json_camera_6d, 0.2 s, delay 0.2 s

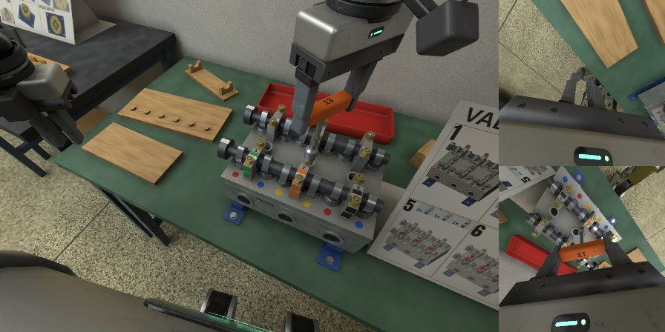R 101 -72 297, 0 59 80, -85 43 -31, 76. L -323 -51 398, 0 59 80, 98 -15 11, 20. Base. Head 14 53. Camera 461, 0 -60 -80
{"right": {"position": [0.101, -0.072, 0.297], "rotation": [0.530, 0.680, -0.506, -0.848, 0.428, -0.312], "gripper": 0.076}, "left": {"position": [-0.323, -0.051, 0.398], "rotation": [-0.192, -0.789, 0.583, 0.981, -0.155, 0.113], "gripper": 0.020}, "base": [0.000, 0.000, 0.000], "head": [0.252, 0.931]}

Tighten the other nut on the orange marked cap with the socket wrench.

{"right": {"position": [0.100, -0.071, 0.300], "rotation": [0.446, 0.720, -0.532, -0.895, 0.357, -0.266], "gripper": 0.066}, "left": {"position": [-0.323, -0.051, 0.398], "rotation": [-0.192, -0.789, 0.583, 0.981, -0.155, 0.113], "gripper": 0.020}, "base": [0.000, 0.000, 0.000], "head": [0.252, 0.931]}
